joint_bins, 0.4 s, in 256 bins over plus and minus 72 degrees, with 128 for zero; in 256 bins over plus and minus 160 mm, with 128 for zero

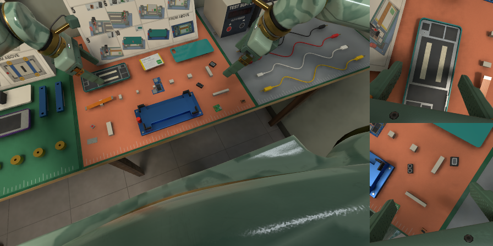R joints 59 77 -52 127 -123 80 -21, 448 -291 118, 31 29 -91, 70 -71 1, 110. L joints 87 27 -87 63 -101 79 -79, 620 120 50, 2 -42 -91, -100 -4 -1, 85. Torso joints 270. Base. Camera 150 -21 480, 38 -15 -91, -36 -93 0

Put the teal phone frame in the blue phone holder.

128 128 128 128 128 128 128 255 126 126 128 127 127 125 130 197 128 128 128 128
